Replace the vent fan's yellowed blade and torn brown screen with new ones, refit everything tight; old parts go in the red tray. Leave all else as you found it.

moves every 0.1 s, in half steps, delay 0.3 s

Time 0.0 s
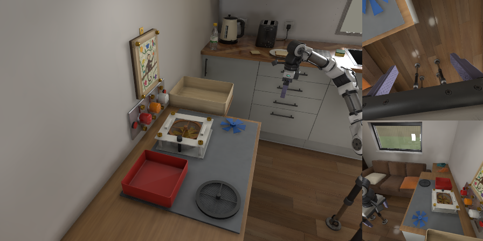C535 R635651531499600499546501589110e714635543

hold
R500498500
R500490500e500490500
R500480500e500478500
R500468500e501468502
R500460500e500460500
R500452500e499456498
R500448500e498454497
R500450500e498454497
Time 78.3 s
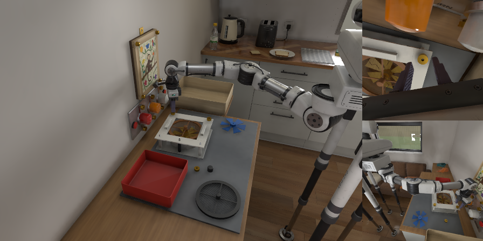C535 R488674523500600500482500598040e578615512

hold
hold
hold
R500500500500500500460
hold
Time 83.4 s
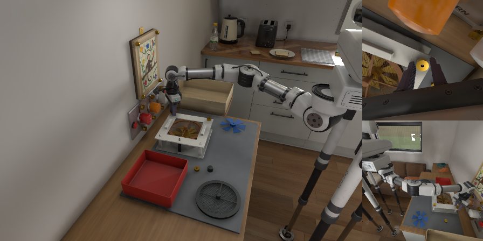C535 R488681523500600500463500593030e578618512

R500500500500478500500
R500500500500440500500
R500500500500412500500
R500500500500404500500
R500500500500402500500
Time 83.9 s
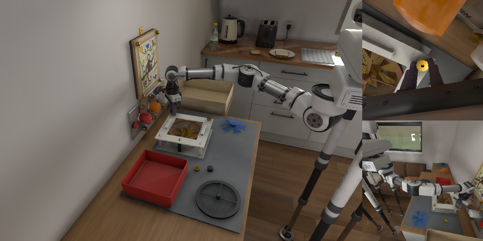C535 R488681523500600500453500588022e578618512

R500500500500402500500
R500500500500402500500
R500500500500402500500
R500500500500402500500
R500500500500402500500
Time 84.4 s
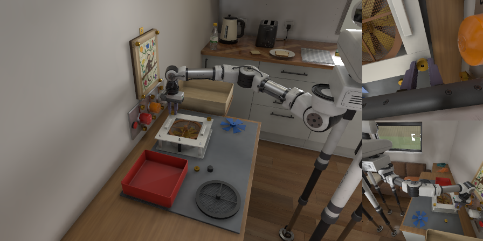C535 R488681523500600500402500522022e578620513

R501500502500422500500
R501500502500460500500
hold
hold
R500500500500500500510
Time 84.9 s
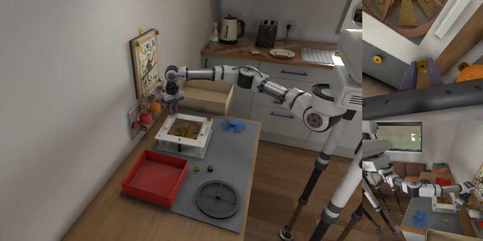C535 R488681523500600500415500447022e578621513

R500500500500500500508
hold
hold
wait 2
R500500500500508500500
R500500500500544500500
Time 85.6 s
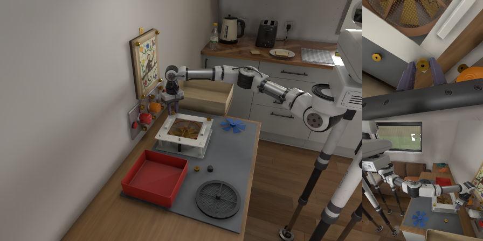C535 R488681523500600500416500446030e578621513

R500500500500584500500
R500500500500604500500
R500500500500608500500
R500500500500610500500
R500500500500610500500e503500500
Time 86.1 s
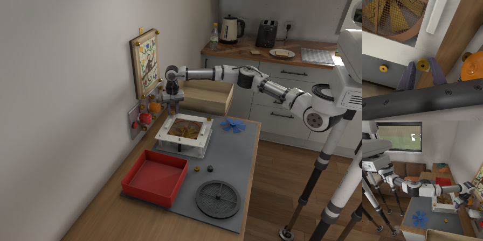C535 R488681523500600500402500483030e578620513

R500500500500610500500
R500500500500608500500
R500500500500608500500
R499500498498602501500
R499500498498566501500
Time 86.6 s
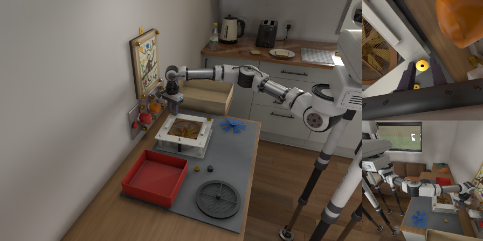C535 R488681523500600500431500572030e578620513

R500500500500526500500
hold
R500500500500500500500
R500500500500500500470
hold
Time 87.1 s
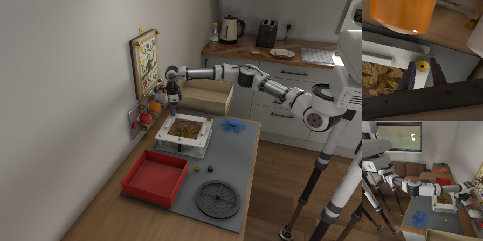C535 R488681523500600500482500598030e578619512

hold
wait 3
R501500502500492500500
R501500502500456500500
R501500502500418500500
R501500502500396500500
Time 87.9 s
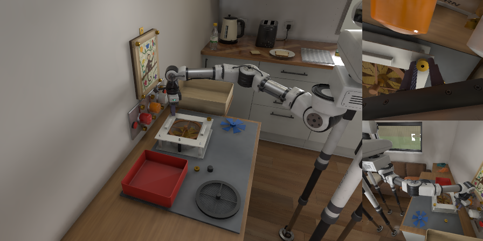C535 R488681523500600500482500598024e578619512

R501500502500392500500
R501500502502390499500
R501500502502390499500
R501500502502390499500
R501500502500392500500
